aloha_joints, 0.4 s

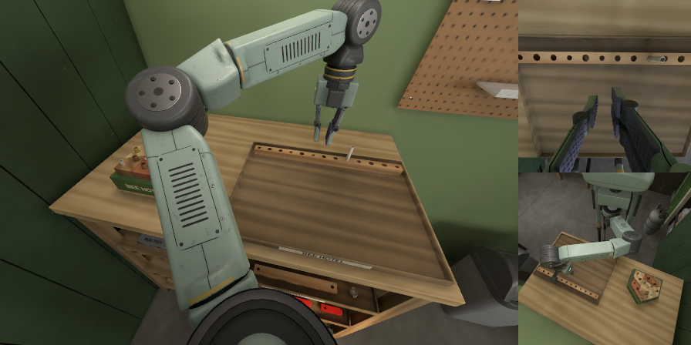R joints -33 117 77 90 61 101 -53, 690 -157 150, -1 -1 -100, -19 -98 1, 20. Torso joints 598. Base. Head 2 45. Camera 237 2 451, 71 2 -70, 3 -100 0
[-0.576, 2.046, 1.342, 1.579, 1.067, 1.770, -0.924, 0.16, 0.598, 0.000, 0.000, 0.000, 0.031, 0.781]

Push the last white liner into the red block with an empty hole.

[-0.285, 2.017, 1.486, 1.387, 1.134, 1.722, -0.969, 0.16, 0.598, 0.000, 0.000, 0.000, 0.032, 0.781]
